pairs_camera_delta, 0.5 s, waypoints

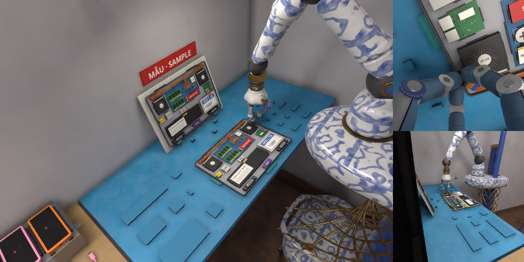R 251 -61 1102, 12 73 67, -99 1 16, 5, tips 0 -4 145, 13 5 147, -13 4 147. Base. Camera 775, -12 -73 -67

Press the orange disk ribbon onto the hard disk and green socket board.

position x=+23 y=+37 z=-37 rotation rx=+2.2 ry=+15.7 rz=+13.7 grip=-5 thumb thumb_x=+0 thumb_y=+1 thumb_z=-1 index index_x=-8 index_y=-2 index_z=-3 middle middle_x=+8 middle_y=-1 middle_z=-4 | base forward=+0 left=+0 turn_left=+0.0
